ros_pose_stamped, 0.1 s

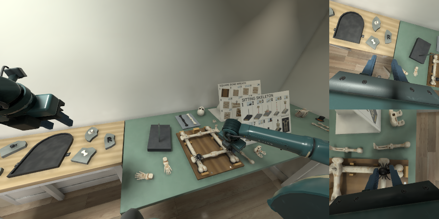R 400 -467 68, 11 -43 -90, -97 -25 0, 30. L 451 233 345, 49 1 -87, 1 -100 0, 43. Base. Camera 116 -22 570, 81 -21 -55, -25 -97 0
right_pose: {position: {x: 0.4001, y: -0.4665, z: 0.0679}, orientation: {x: 0.770, y: -0.597, z: 0.177, w: 0.140}}
right_gripper: {position: 0.0299}
left_pose: {position: {x: 0.4512, y: 0.2329, z: 0.3450}, orientation: {x: -0.967, y: -0.004, z: -0.256, w: 0.002}}
left_gripper: {position: 0.0431}
base: {forward: 0.0000, left: 0.0000, turn_left: 0.000}

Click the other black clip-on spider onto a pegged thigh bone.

right_pose: {position: {x: 0.4001, y: -0.4665, z: 0.0643}, orientation: {x: 0.770, y: -0.597, z: 0.177, w: 0.138}}
right_gripper: {position: 0.0000}
left_pose: {position: {x: 0.4511, y: 0.2330, z: 0.3448}, orientation: {x: -0.967, y: -0.005, z: -0.256, w: 0.002}}
base: {forward: 0.0000, left: -0.0001, turn_left: 0.000}
